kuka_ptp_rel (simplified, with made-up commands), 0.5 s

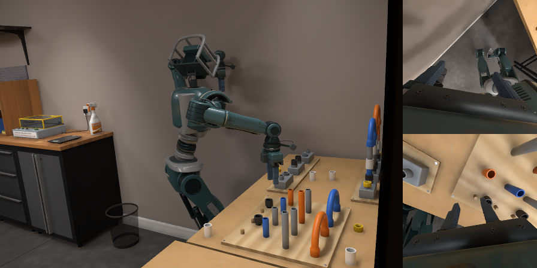R joints 76 129 -96 118 -91 72 -1, 150 -559 97, -1 -1 -100, -16 -99 1, 48. L joints -1 131 34 114 141 -96 25, 302 269 412, 0 -1 -100, -27 -96 1, 110. Torso joints 398. Base. Camera -539 -1703 585, 32 92 -21, 94 -34 -8

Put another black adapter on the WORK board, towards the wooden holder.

R: PTP_REL {A1 0.51, A2 3.36, A3 -5.18, A4 -6.88, A5 1.02, A6 -3.94, A7 -27.94}
L: PTP_REL {A1 0.01, A2 -0.06, A3 -0.03, A4 0.05, A5 -0.05, A6 0.02, A7 0.01}
